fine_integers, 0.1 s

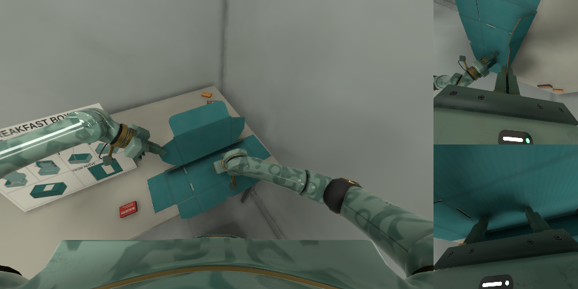R 441 -28 18, 44 18 -88, -37 93 1, 80. L 406 193 179, 15 -57 -81, 89 44 -15, 2. Base. Head 0 54. Camera 127 0 611, 58 0 -81, 0 -100 0
44053,-2788,1798,-5014,26071,1339,7982,40617,19304,17911,13323,22642,-6105,205,0,0,0,-7,9512

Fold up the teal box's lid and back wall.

43940,-2912,477,-4852,26362,1666,8000,41221,19460,16656,13084,23061,-7274,0,0,-5,1,0,9508
